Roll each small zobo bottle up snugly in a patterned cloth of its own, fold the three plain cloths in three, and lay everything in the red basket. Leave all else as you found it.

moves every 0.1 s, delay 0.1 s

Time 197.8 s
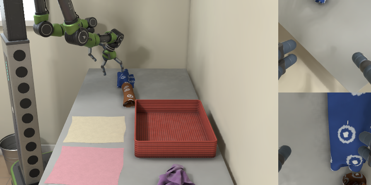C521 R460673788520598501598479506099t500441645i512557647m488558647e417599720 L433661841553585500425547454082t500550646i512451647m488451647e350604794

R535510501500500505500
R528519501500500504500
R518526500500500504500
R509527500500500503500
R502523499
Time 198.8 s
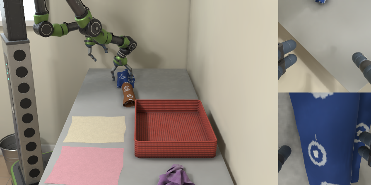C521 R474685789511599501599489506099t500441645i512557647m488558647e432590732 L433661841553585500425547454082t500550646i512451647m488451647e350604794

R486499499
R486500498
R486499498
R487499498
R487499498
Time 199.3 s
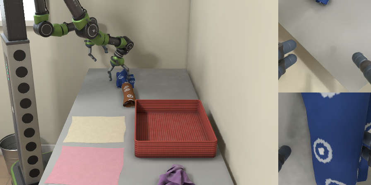C521 R469684789511599501599489506100t500441645i512558647m488558647e428593729 L433661841553585500425547454082t500550646i512451647m488451647e350604794

R488499499
R490500499
R493500499
hold
hold
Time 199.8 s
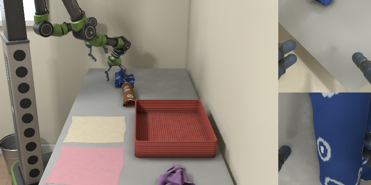C521 R465685788511599501599489506100t500441645i512559647m488558647e425595727 L433661841553585500425547454082t500550646i512451647m488451647e350604794

hold
Ri500498500
hold
R497498499
R494497499
R490495498500500499500i500497500
R487493498500500498500
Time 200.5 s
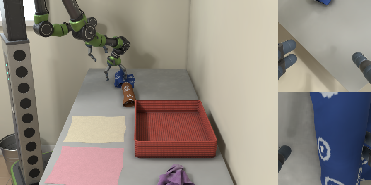C521 R464684788511599501599489506100t500441645i512559646m488558647e424595726 L433661841553585500425547454082t500550646i512451647m488451647e350604794

R485492498500500497500
R483491498500500497500
R482492498500500497500i500499501
R482492498i500501500
R482493498500500497500
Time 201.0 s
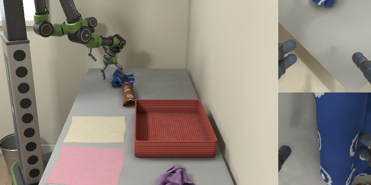C521 R458681788514599501599486506099t500441645i512557646m488558647e418598722 L433661841553585500425547454082t500550646i512451647m488451647e350604794

R481495498i500501500
R481495498501500497500
R480496498
R481497498501500497500
R481498498
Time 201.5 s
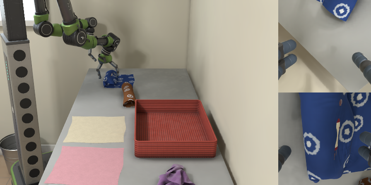C521 R451679787518598501598482506100t500441645i512558647m488558647e413601717 L433661841553585500425547454082t500550646i512451647m488451647e350604794

R481498498500500497500
R480499498
R480500498500500498500
R480500498500500498500
R481501498500500498500
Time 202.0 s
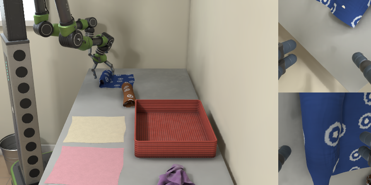C521 R443679787521598502598479506100t500441645i512558647m488558647e408602713 L433661841553585500425547454082t500550646i512451647m488451647e350604794

R482501498500500498500
R485502498500500498500
R488502499
hold
hold
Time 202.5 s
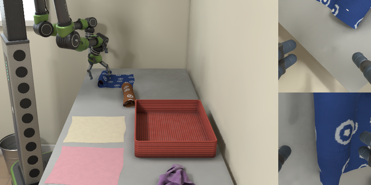C521 R437680786524597501597476506100t500441645i512558647m488558647e405603710 L433661841553585500425547454082t500550646i512451647m488451647e350604794

hold
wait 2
R504500500501501502500
R508500502501503504500
R512501505500504507500
R514503506500504509500
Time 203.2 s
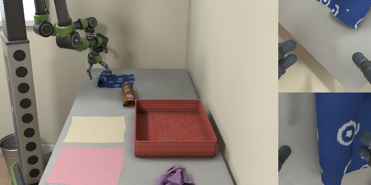C521 R437680787522597502597478505100t500441645i512558647m488558647e406603710 L433661841553585500425547454082t500550646i512451647m488451647e350604794

R513506506499503510500
R512508506500502511500
R510511505500501511500
R508513504500500511500
R502513502500500509500
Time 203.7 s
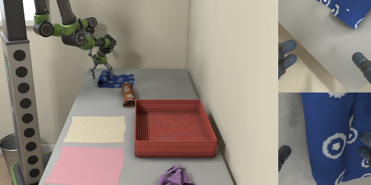C521 R442683790509600500600491501100t500441645i512558647m488558647e412600718 L433661841553585500425547454082t500550646i512451647m488451647e350604794

R496512501500500506500
R491508500
R488505500
R488501500
R488500499
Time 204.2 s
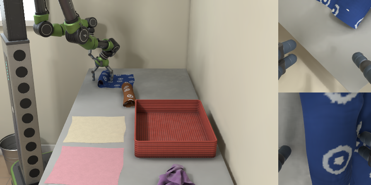C521 R441687791500600500600500501100t500441645i512558647m488558647e416599723 L433661841553585500425547454082t500550646i512451647m488451647e350604794

R488499499
R489500499
R492499499
hold
hold
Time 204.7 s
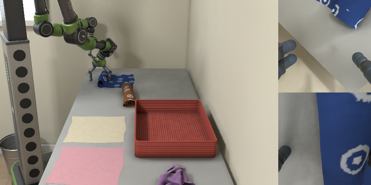C521 R437687791500600500600500501100t500441645i512558647m488558647e414599721 L433661841553585500425547454082t500550646i512451647m488451647e350604794

R499500499
R499500499
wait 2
R504498499500502500500
R509496499500504498500
R510490499500504495500
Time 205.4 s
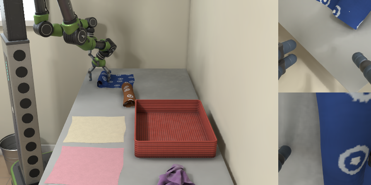C521 R436687791500600500600500501100t500441645i512558647m488558647e413600721 L433661841553585500425547454082t500550646i512451647m488451647e350604794

R508484498500502491500
R503479497500501489500
R498477496500500487500
R490478495500500487500
R482480496500500487500
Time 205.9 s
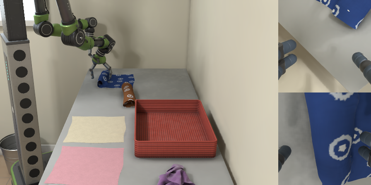C521 R439681790511599500599489497100t500441645i512558647m488558647e410601716 L433661841553585500425547454082t500550646i512451647m488451647e350604794

R475485495500500487500
R470490495500500488500
R466496495500500491500
R465500496500500494500
R470505498
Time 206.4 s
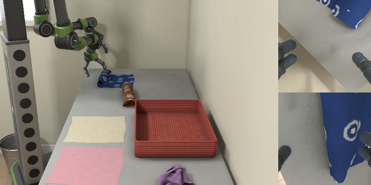C521 R432676789527596500596473498100t500441645i512558647m488558647e403603708 L433661841553585500425547454082t500550646i512451647m488451647e350604794

R476507499
R485506499
R492503499500500500500
R497501499
hold
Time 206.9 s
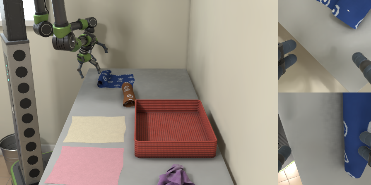C521 R422678788531595499595469498100t500441645i512558647m488558647e401604705 L433661841553585500425547454082t500550646i512451647m488451647e350604794

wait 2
R501502499
R502504499500499500500
R504507499
R504508499
R504508499
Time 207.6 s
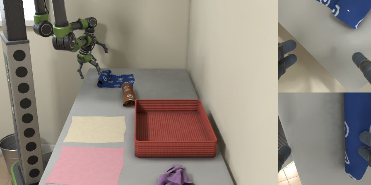C521 R422679788531595499595469498100t500441645i512558647m488558647e401604706 L433661841553585500425547454082t500550646i512451647m488451647e350604794

R504508499
R505505499
R507502498
R511499498
R514496498
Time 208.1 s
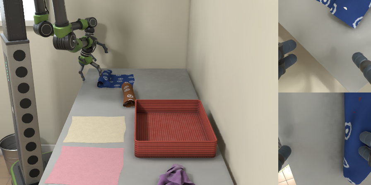C521 R424682788531595499595469498100t500441645i512558647m488558647e402604707 L433661841553585500425547454082t500550646i512451647m488451647e350604794

R517496498
R518496499
R519497499
R519498499
R519499499
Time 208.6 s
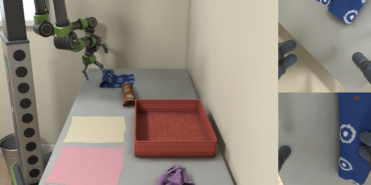C521 R430681788531595500595469498100t500441645i512558647m488558647e403603708 L433661841553585500425547454082t500550646i512451647m488451647e350604794

R519501498
R519502498m500498500
R519503498
R518504498
R518505498i500498501m500496501
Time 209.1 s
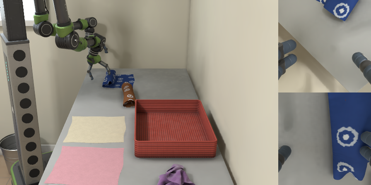C521 R438680788532595500595468498102t500441645i512560646m488560646e405603710 L433661841553585500425547454082t500550646i512451647m488451647e350604794

R515506498i500496501
R512506498m500495501
Ri500494501m500494501
Rm500493501
R500504499i500493502m500493502
